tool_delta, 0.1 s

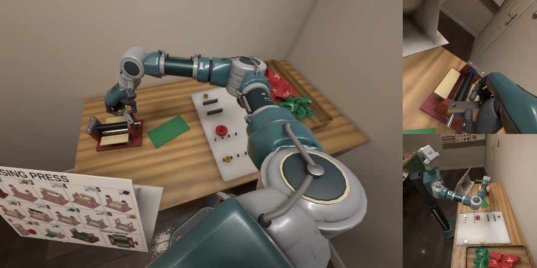R -295 449 370, -2 100 -1, -98 -2 -18, 9, tips 16 30 107, 18 62 109, 7 46 63, -10 42 56, -22 42 51. Base. Head -36 58. Camera 1380, 0 85 53, 100 0 0

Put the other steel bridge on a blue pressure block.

R500494498500500501491t502508496i502492495m500500500r500499501l500500500 B500500500
